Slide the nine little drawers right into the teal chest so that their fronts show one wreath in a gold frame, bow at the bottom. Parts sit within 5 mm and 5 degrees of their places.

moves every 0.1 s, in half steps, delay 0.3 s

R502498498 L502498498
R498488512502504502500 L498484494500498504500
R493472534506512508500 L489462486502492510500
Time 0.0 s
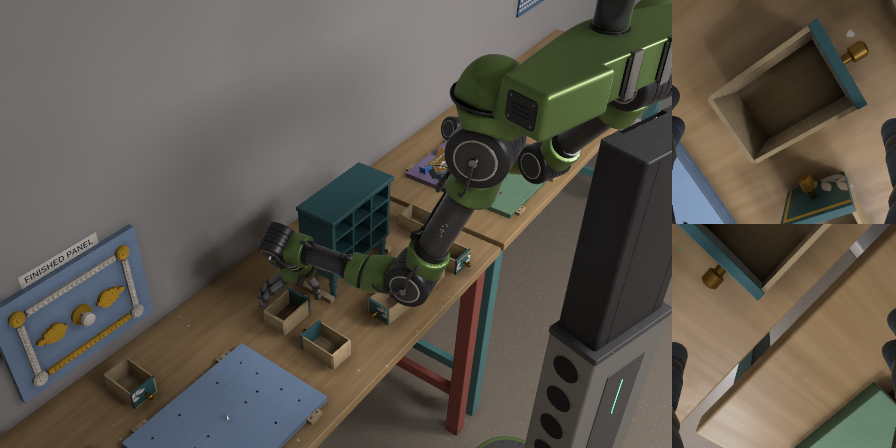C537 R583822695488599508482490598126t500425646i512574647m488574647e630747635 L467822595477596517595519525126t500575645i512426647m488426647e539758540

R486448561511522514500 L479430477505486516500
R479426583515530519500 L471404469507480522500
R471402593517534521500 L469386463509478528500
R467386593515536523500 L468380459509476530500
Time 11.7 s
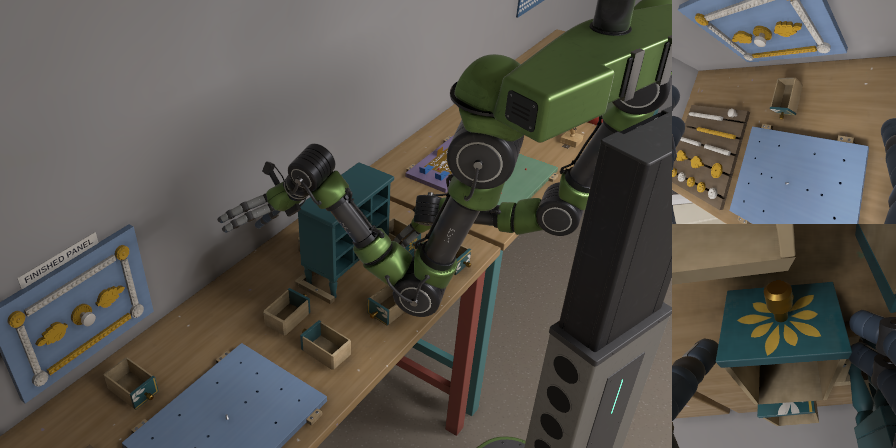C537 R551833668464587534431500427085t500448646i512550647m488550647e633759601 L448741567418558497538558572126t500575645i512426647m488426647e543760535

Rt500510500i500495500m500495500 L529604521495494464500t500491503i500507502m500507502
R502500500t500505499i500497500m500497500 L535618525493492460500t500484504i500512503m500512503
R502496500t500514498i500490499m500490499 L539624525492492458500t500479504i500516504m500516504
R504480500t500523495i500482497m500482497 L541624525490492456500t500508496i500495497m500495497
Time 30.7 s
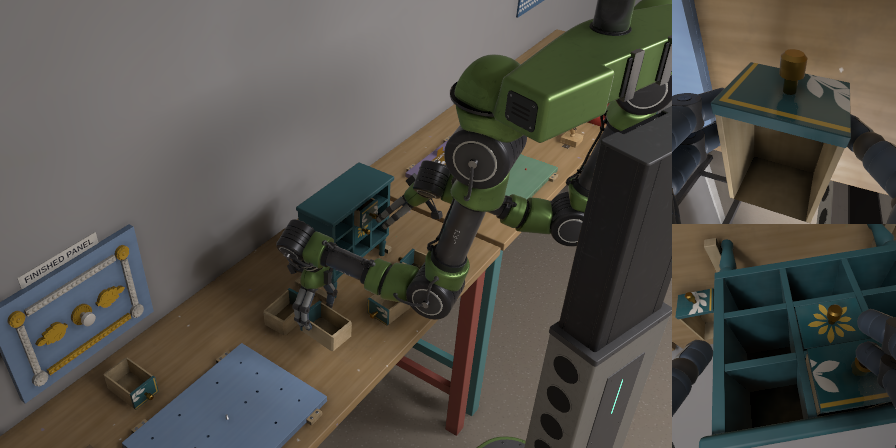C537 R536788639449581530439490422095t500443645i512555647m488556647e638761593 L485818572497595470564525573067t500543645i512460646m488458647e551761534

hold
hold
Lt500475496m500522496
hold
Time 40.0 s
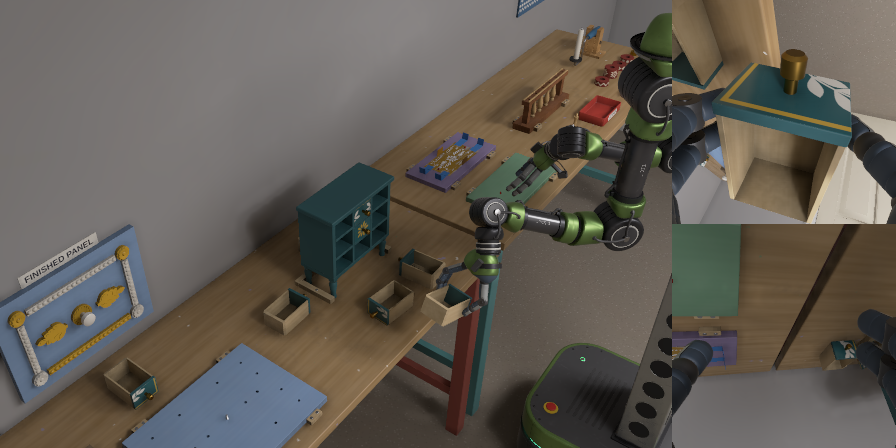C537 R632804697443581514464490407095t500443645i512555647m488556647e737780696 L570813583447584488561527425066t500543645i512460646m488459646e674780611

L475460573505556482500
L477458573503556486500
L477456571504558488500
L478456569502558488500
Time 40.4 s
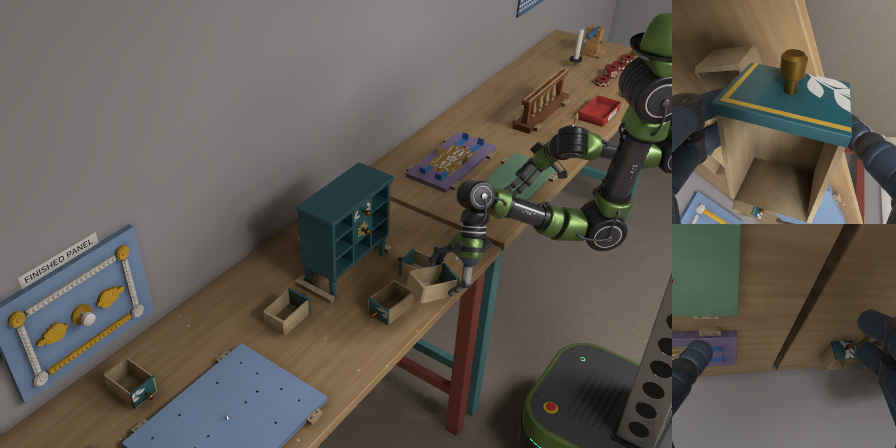C537 R632804697443581514464490407095t500443645i512555647m488556647e737780696 L565807594457590505541524412066t500543645i512460646m488459646e664779610

L480454567502558490500
L482454567500558492500
L484454565500558494500
L486454563500558494500
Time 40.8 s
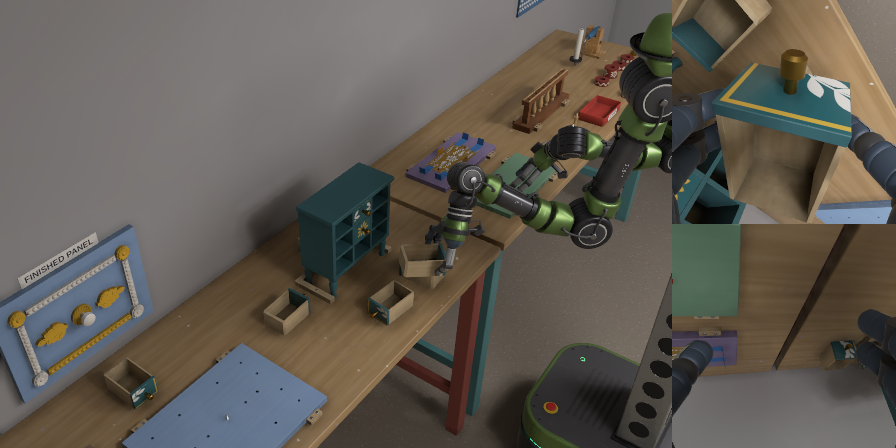C537 R632804697443581514464490407095t500443645i512555647m488556647e737780696 L560800608471594520507523403066t500543645i512460646m488459646e656778611

L488454560500558494500
L488452560500558494500
L488454558500556496500
L484462557500548496500
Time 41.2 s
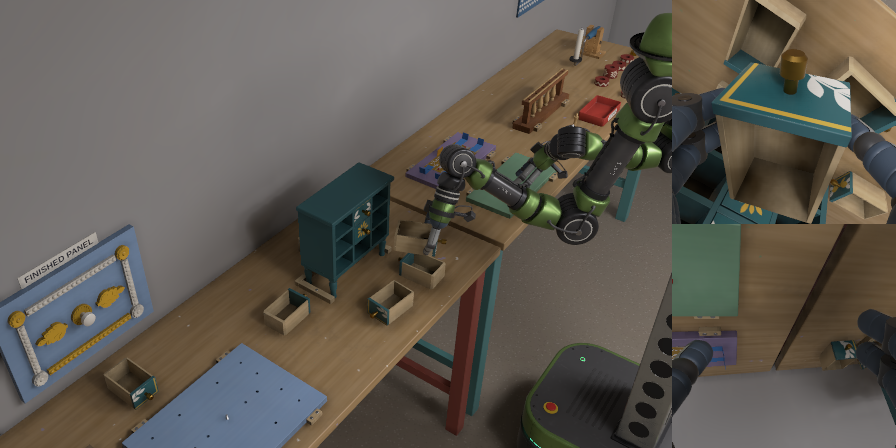C537 R632804697443581514464490407095t500443645i512555647m488556647e737780696 L557792619484595528474524406066t500543645i512460646m488459646e648776613

L478470553500538498500
L474480543502524498500
L475488533
L485494519
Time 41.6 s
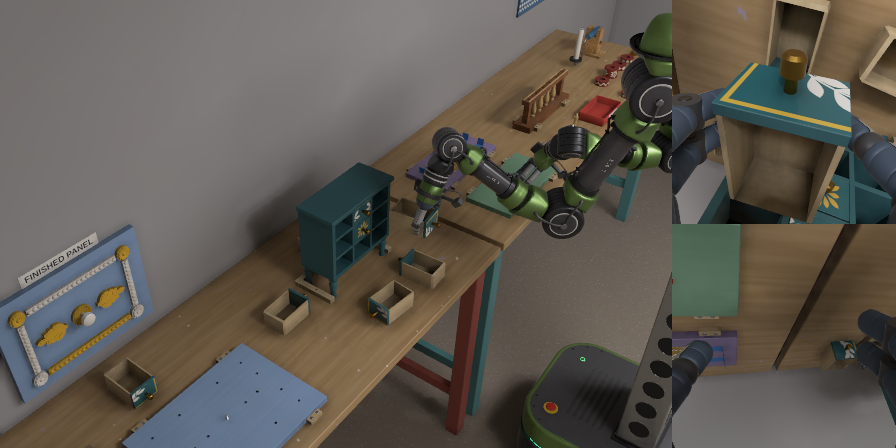C537 R632804697443581514464490407095t500443645i512555647m488556647e737780696 L555786628496595531449524417066t500543645i512460646m488459646e640773616

hold
L502496502500500502500
hold
hold
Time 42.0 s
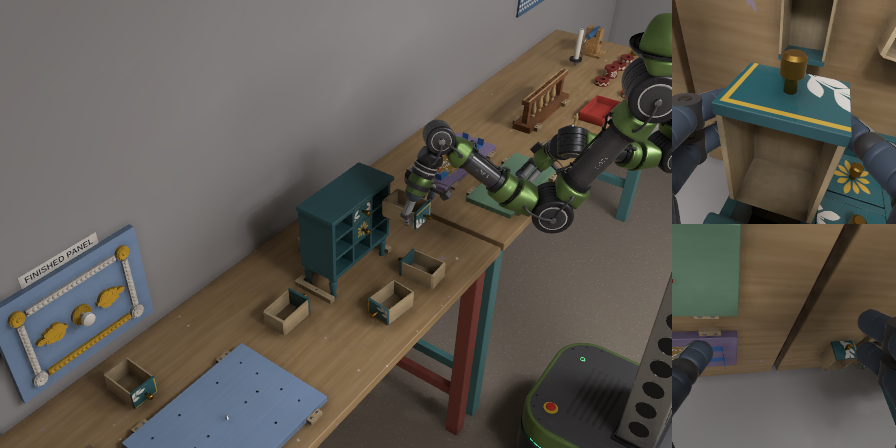C537 R632804697443581514464490407095t500443645i512555647m488556647e737780696 L550783635500595532441526424066t500543645i512460646m488459646e634771618

hold
L488496508498502500500
L475494517496504500500
L467494523
L469494525498504500500
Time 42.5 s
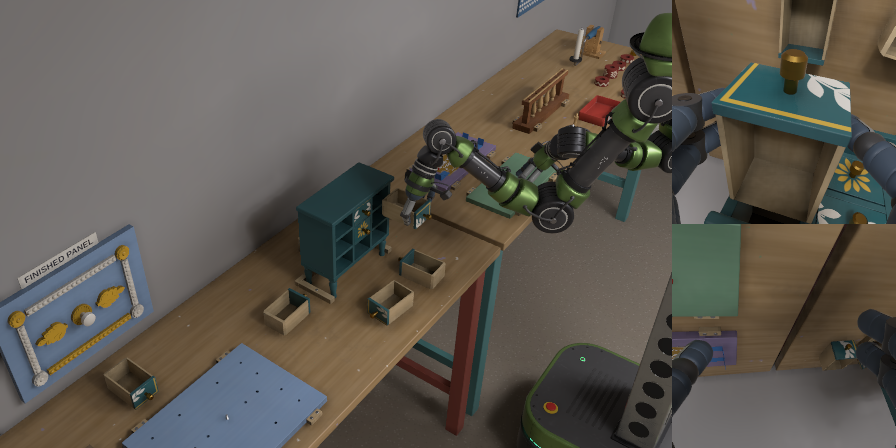C537 R632804697443581514464490407095t500443645i512555647m488556647e738780696 L550783635500595532441525424066t500543645i512460646m488459646e634771618

L471496525
L471496527
L465496533500500502500
L457496540
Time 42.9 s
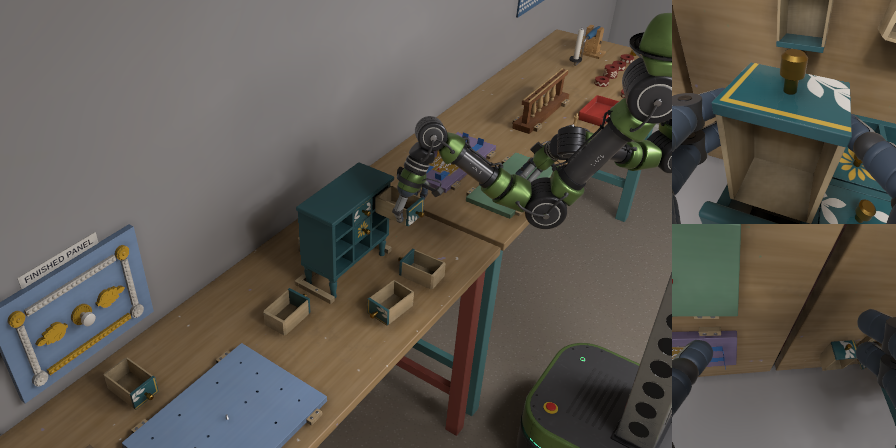C537 R632804697443581514464490407095t500443645i512555647m488556647e737780696 L545783638501595530439524424066t500543645i512460646m488459646e629768620

L457496540
L465496533
L479496521
hold
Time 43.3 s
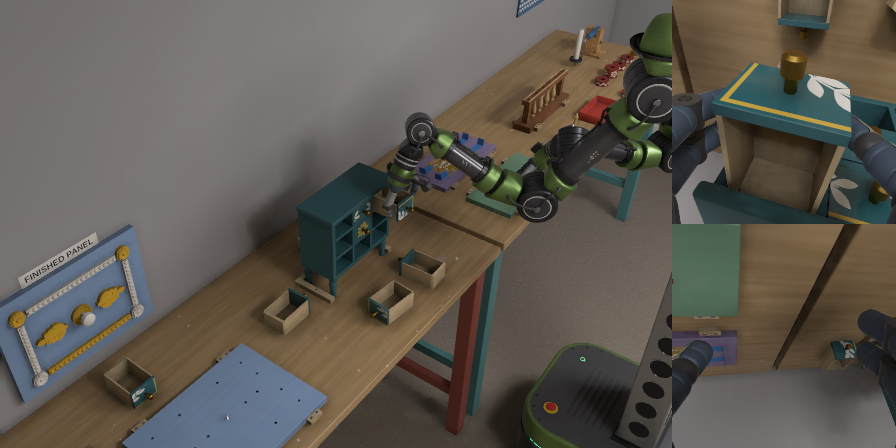C537 R632804697443581514464490407095t500443645i512555647m488556647e738780696 L539783644501595530439524425066t500543645i512460646m488459646e624765623

hold
hold
L504498500
hold
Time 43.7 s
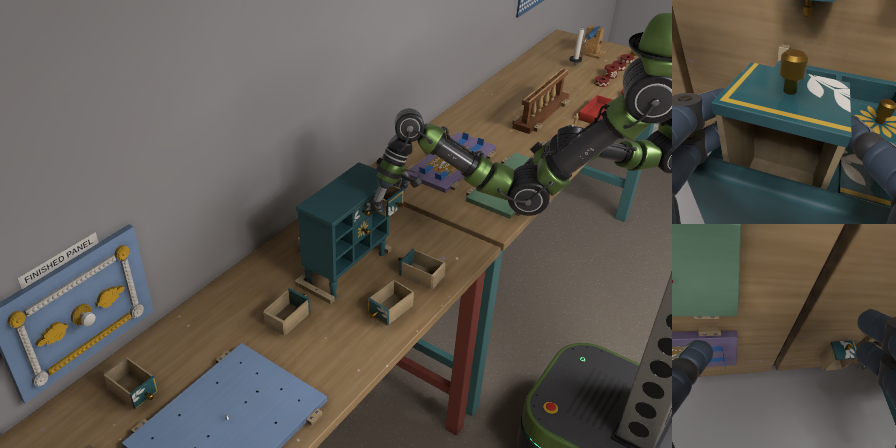C537 R632804697443581514464490407095t500443645i512555647m488556647e738780696 L534783648501596530439524425066t500543645i512460646m488459646e620762625

Lt500487499i500510499m500511498
L504498500t500499500i500501500m500500501
L506498498t500501500i500499500m500499500
Lt500502500i500497500m500497500
L506498498t500503500i500497500m500497500
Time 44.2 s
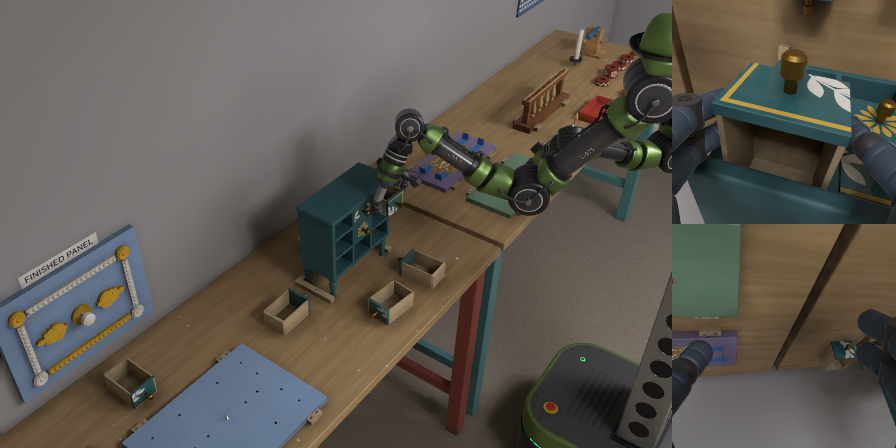C537 R632804697443581514464490407095t500443645i512555647m488556647e738780696 L533783648500595530439524425067t500543645i512460646m488459646e620762625

L506496498t500507500i500491500m500493500
L518496489t500512500i500487500m500488500
L535498473t500509500m500490500
L550500456502498502500i500494500
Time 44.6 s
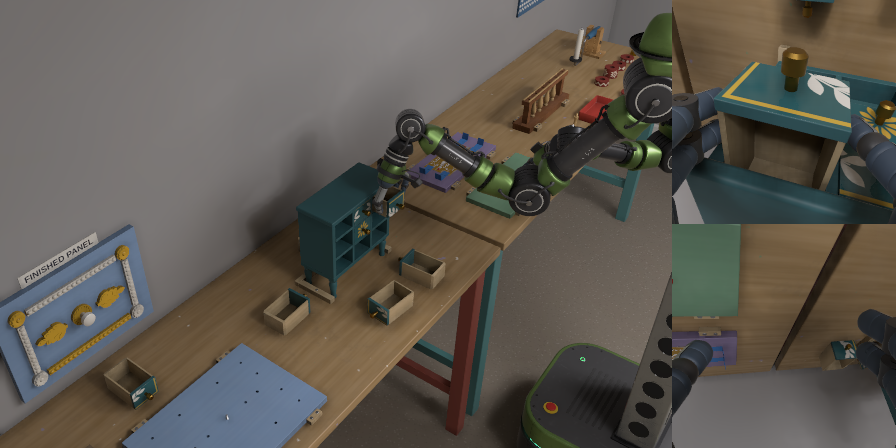C537 R632804697443581514464490407095t500443645i512555647m488556647e738780696 L534783647500595530439524425073t500546645i512457646m488456647e621762625

L558502446506498508500
L550506444515496515500
L536512451523494523500
L522516455527490527500
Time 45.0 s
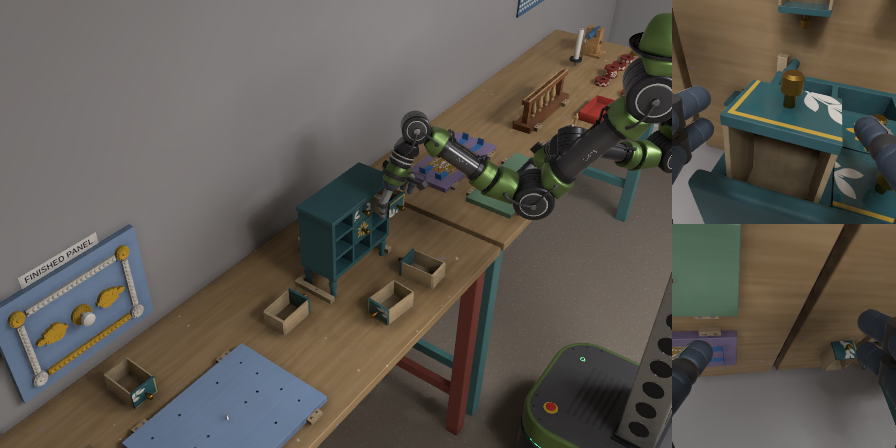C537 R632804697443581514464490407095t500443645i512555647m488556647e738780696 L537783645500595530439524425094t500556645i512445646m488445647e624765622

L515516459529490531500
L504518458527490527500
L490522450519494521500
L472522457513496514500
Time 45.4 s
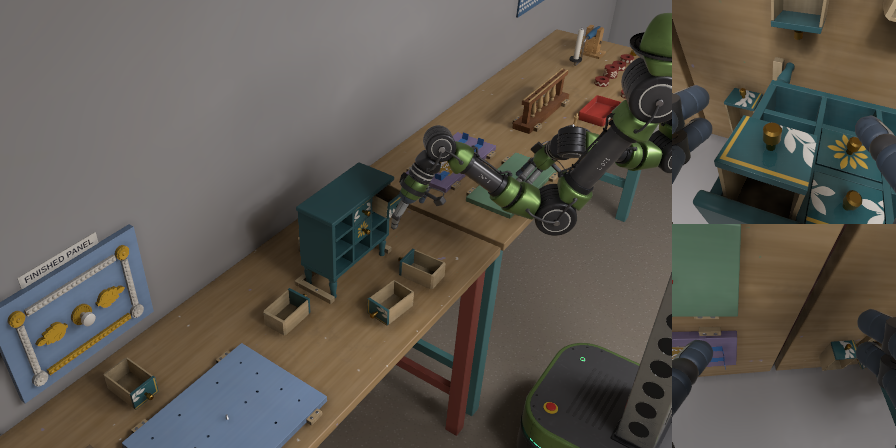C537 R632804697443581514464490407095t500443645i512555647m488556647e738780696 L545785635487591540439525425095t500557645i512444647m488444647e637772616

L461516477
L454508502
L455500522
L459498534
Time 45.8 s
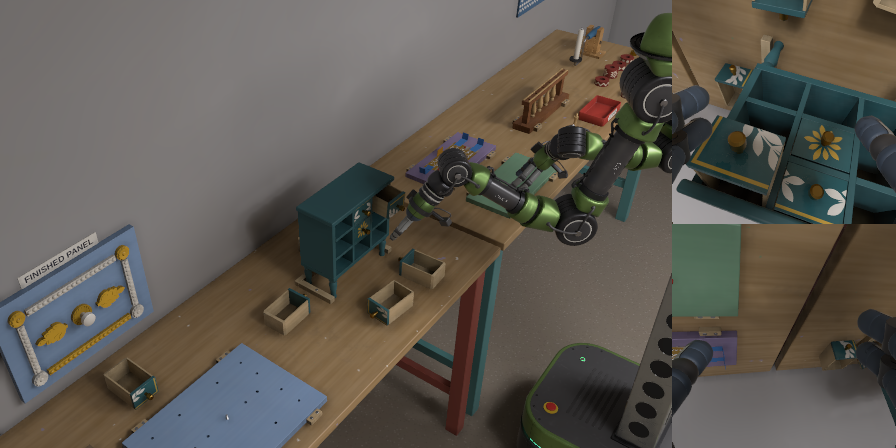C537 R632804697443581514464490407095t500443645i512555647m488556647e737780696 L543788627474582550438526426095t500557645i512444647m488444647e646776611

L459494538
L461494535
L465496531
L475496525
